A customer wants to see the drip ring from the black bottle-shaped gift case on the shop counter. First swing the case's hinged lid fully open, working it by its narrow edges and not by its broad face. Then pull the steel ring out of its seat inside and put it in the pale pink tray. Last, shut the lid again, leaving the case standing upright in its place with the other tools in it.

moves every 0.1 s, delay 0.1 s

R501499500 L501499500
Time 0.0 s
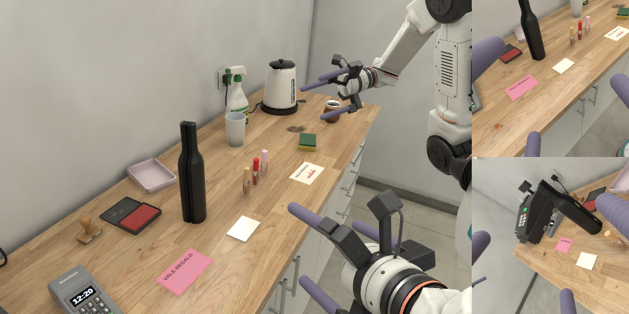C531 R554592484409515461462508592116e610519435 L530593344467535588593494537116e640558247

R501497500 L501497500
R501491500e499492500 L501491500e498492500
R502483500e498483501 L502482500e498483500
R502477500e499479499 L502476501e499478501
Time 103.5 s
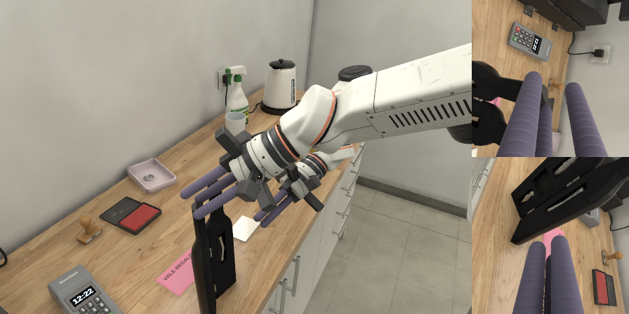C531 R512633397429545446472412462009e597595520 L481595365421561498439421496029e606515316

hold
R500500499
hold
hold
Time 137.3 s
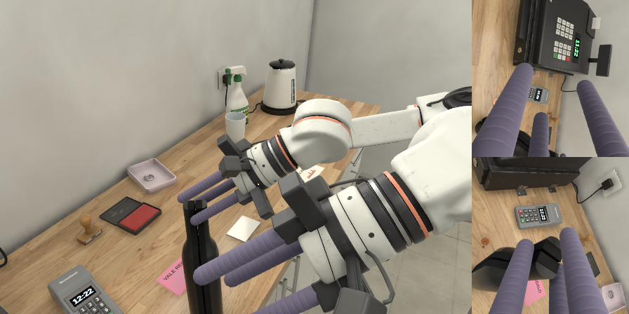C531 R480597365417556495444417495032e549610452 L496575304417556494444417496052e637512272

R497491532499504500500e503491524
R495495543500504500500e506490533
R494497547500505500500e509489538
R493498548500506500500e510490535
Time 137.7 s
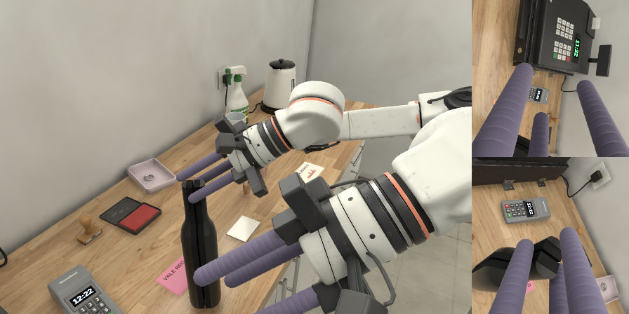C531 R478594377417556498444417498032e550606462 L496575304417556494444417496052e637512272

R494498547500506500500e512489535
R494499546500506500500e513490532
R494498546501506500500e515489533
R494498547501505500500e516491530 L502499500
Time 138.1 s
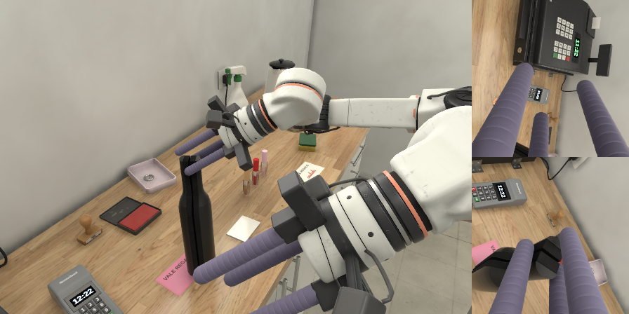C531 R474594399417556505444417504032e555601479 L496575305417556494444417496052e637512272

R494498547500505500500e517488529
R494499547500506500500
R494498547500506500500e518491525
R494498546500506500500e518490523
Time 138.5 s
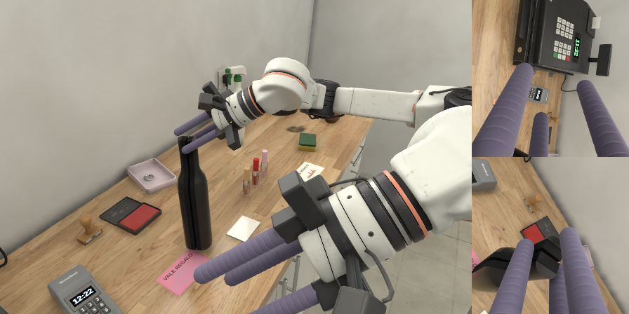C531 R470594420418556512445417508032e563596493 L496575305417556494444417496052e637512272

R495498546500506501500e518494521
R495499544500505500500e517499518
R496501540500505500500e515496515
R498506526e511495510
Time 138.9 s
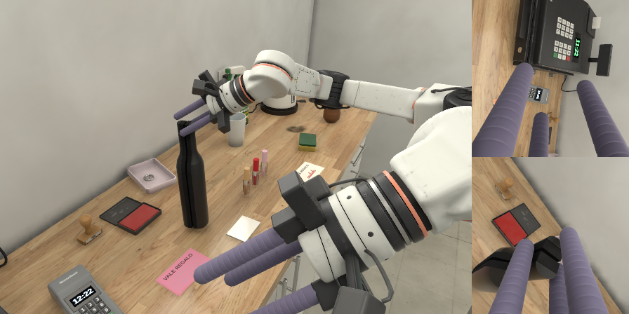C531 R466594441419556519446417513032e572593503 L496575305417556494444417496052e637512272

R500512512501502500500e505499504
R501511502
R501507499500500500500
R502506499
